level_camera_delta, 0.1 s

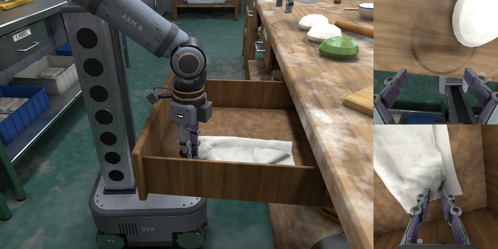R -2 414 522, 0 100 0, -47 0 -88, 24. L 355 225 1128, 0 100 0, 1 0 -100, 106. Camera 1079, -1 54 84, 100 3 0

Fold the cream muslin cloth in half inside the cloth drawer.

R500500500500500500476 L500500500500500500500
